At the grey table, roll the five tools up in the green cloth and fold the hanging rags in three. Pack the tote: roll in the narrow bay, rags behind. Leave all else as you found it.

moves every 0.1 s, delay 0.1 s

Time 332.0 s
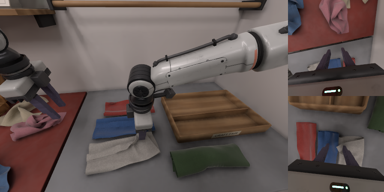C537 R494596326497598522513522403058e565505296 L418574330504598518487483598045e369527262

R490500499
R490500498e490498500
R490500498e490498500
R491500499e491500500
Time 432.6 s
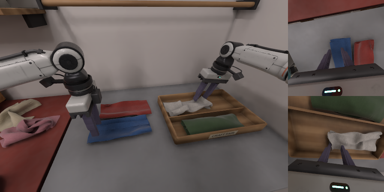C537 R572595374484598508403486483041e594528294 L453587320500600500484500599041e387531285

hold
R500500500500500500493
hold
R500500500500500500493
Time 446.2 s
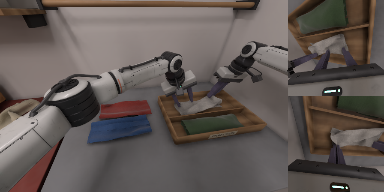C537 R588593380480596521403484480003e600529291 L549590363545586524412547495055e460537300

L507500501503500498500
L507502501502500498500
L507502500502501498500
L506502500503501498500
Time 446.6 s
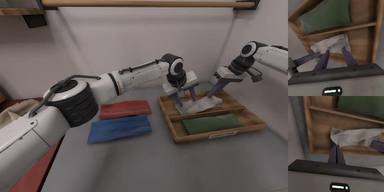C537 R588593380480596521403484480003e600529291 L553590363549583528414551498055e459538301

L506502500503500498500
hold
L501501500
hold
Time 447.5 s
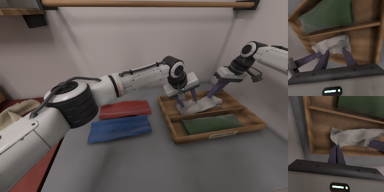C537 R588593380480596521403484480003e600529291 L553590363549583529414551499055e460538300

L493498499497499504500
L492499500497499504500
L493501499497499504500
L494503500498499504500
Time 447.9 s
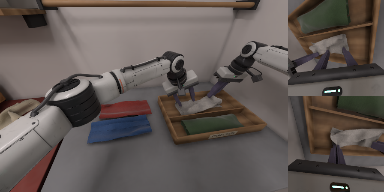C537 R588593380480596521403484480003e600529291 L550590363544586526412547496055e461537300

L497502500
L499501500499500501500
hold
hold
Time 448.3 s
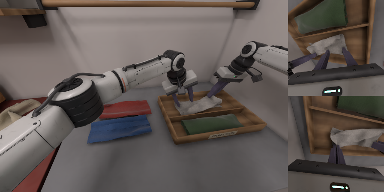C537 R588593380480596521403484480003e600529291 L549590363541588524410543494055e463536299

hold
hold
L498502500
L497503501501500499500
L497504502
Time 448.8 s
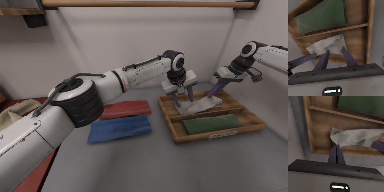C537 R588593380480596521403484480003e600529291 L548591363541588524410544494055e462537300

L498505501
L500504500500500499500
L501503500
L502502501
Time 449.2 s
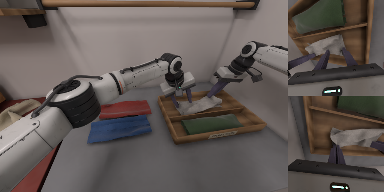C537 R588593380480596521403484480003e600529291 L548593363542587525411545494055e461538300

L503501500
L503500500
hold
hold
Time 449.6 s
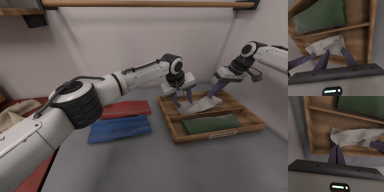C537 R588593380480596521403484480003e600529291 L549593364542587524411545494055e462538300

hold
L496501501500500500493
L494503501
R500500500500500499500 L494503501499499501500
L496503500
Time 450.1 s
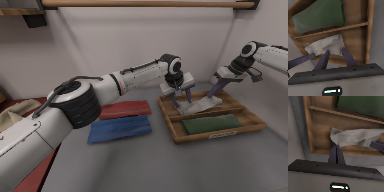C537 R588593380480596521403484480003e600529291 L547594364542587525411545494055e460539300

L497502499500500500493
L496503500
L496503500500500500493
L497503500
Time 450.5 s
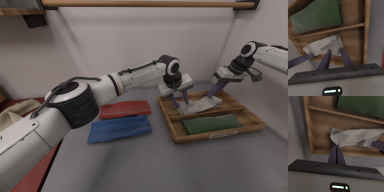C537 R588593380480596521403484480003e600529291 L546595364542588524411544494041e459539301

L497503500500500500493
L496503500
L497502500500500500493
hold
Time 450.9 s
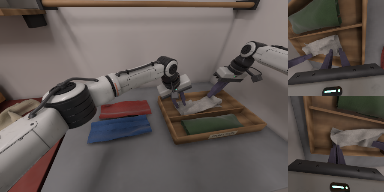C537 R588593380480596521403484480003e600529291 L544595364542587524411545494027e457540301

L500500500500500500493
hold
L500500500500500500495
hold
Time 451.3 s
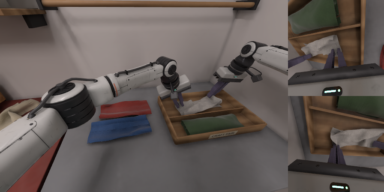C537 R588593380480596521403484480003e600529291 L544596364542588524411544493013e456540301

L501500500500500500497
hold
hold
hold
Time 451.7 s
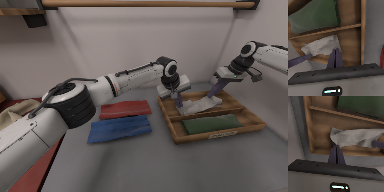C537 R588593380480596521403484480003e600529291 L544596364542588524411544493002e457540301

hold
L500500500500500500504
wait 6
R500497499501500501500 L497497501501500500500
R501493497 L494493502502501500500
R501488495502500501500e511492491 L492489501502501500500
R500486494503500501500e514490488 L492486500503500501500
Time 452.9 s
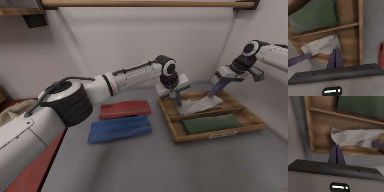C537 R589590378479595523403484480003e603527288 L542593364542587526411544495002e453539302

R500486494504500502500e516492485 L492485499504500501500e485488504
R499486493504500501500 L492485498505500502500
R498486493504500501500 L493485497506500502500
R498486493505500501500 L494485496506500502500
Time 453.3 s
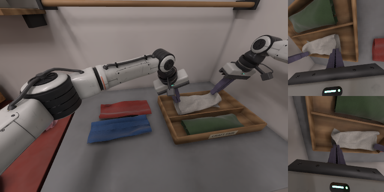C537 R588584376478593529404484479003e610524282 L539586363540586533410543499002e447534303

R499486493505500501500 L494485497506500502500
R499485493506500501500 L494484497506500502500
R498486493506499501500 L495484497506499502500
R498486493506499501500 L496483496507499502500
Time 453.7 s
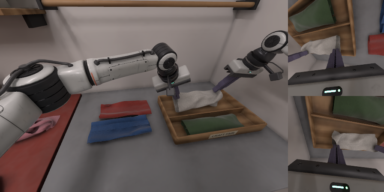C537 R588579373477590536404484478003e616523276 L536580362538584540408540502002e444530303

R499486493506500501500 L496483496507500502500
R499486494506500501500 L496484497506500502500
R499485494505500501500 L497484497505500502500
R499485495504500501500 L497484498505500501500e496486498
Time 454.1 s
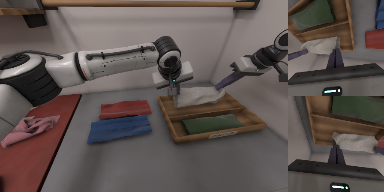C537 R587571370475586545404485476003e622523267 L535572360535580549407537505002e441524302

R499486496504500501500 L498485498504500501500
R500489497 L498487498503500501500
R501492498502500500500 L499490499503500501500
R500493498 L499492500
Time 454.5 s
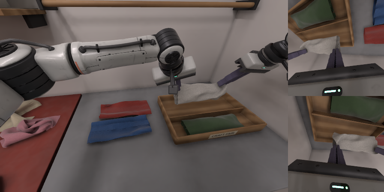C537 R587567368474584548404485476003e623523265 L534567360534578553407536507002e440521302

hold
L500499500
L500500500
hold
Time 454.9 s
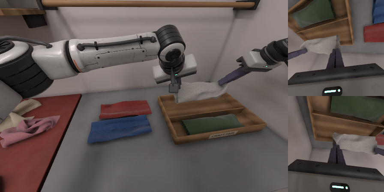C537 R587565368474583549404485475003e624523264 L534565359534577554407535508002e440520302

hold
hold
hold
hold
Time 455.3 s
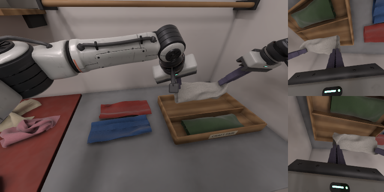C537 R587565368474583549404485475003e624523264 L534565359534577554407535508002e440520302

R501504494499500499500 L499506495501500500500
R502508488497500498500 L499512490503500500500
R503510485496501497500e502497495 L500515488
R504510486495501497500 L499515489502499500500
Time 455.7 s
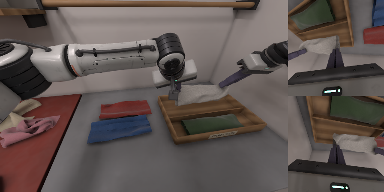C537 R587568364477586546404486477003e625522262 L534569356534576556407535509002e438521302

R503511488496500497500 L499514492502499500500
R503512491496500498500 L500513494
R503513493496500499500 L500513495501500501500
R503513493497500499500 L500514495502500501500
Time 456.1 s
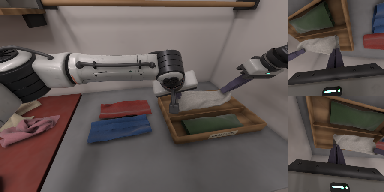C537 R588572360479588542403487477003e625522261 L534574353534574558407536509002e437523302

R503513493497500499500 L500514495e502503501
R503512493497501499500 L500512495501500501500e500500500
R502508496 L499508497e501501500
hold
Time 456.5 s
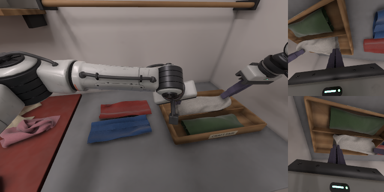C537 R588577357480590538403487478003e626524261 L535580351534573559407535510002e437525303

L499500500
hold
hold
hold
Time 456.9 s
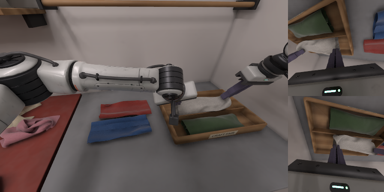C537 R588578357480590538403487478003e626524260 L535580351534573559407535510002e437525303

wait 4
R500502508502499500500 L498503506500499501500
R499505516505499501500 L497507512499498501500
R498506520506499502500 L497509515
R498506520507500502500 L497508514498499502500
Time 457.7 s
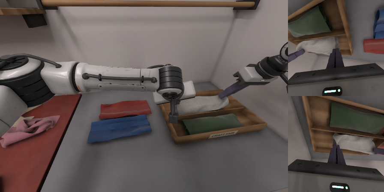C537 R588579361478588541404487477003e626524261 L534582354533574559406534509002e438526303

R498507517505500501500 L497507512498499502500
R500508514 L498507510497499501500
R500508513501500500500 L498508509496499500500
R499508512501500501500 L498508509496499500500
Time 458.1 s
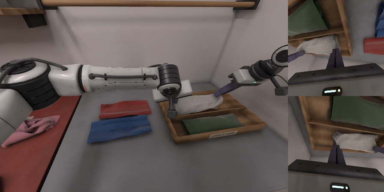C537 R587582368476586546404486476003e624526264 L534585359531576557406533506002e440528303

R499509512 L498508509496500500500
R500509512501499500500 L498507508496500500500
R499510512498499499500 L498508508494499501500
R499511511495500499500e486497520 L499509508493499501500
